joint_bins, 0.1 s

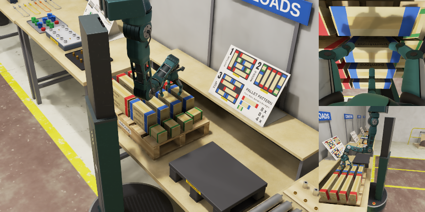R joints -38 1 106 25 -75 142, 332 253 254, 0 0 -100, -23 -97 0, 94, tips 0 -55 152, 48 28 153, -47 27 153. Torso joints 790. Base. Camera -377 -1626 1520, 27 78 -56, 94 -33 -1

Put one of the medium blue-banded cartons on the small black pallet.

128 128 124 128 132 127 161 128 129 128 128 128 128 128 128 128 128 128 128 128
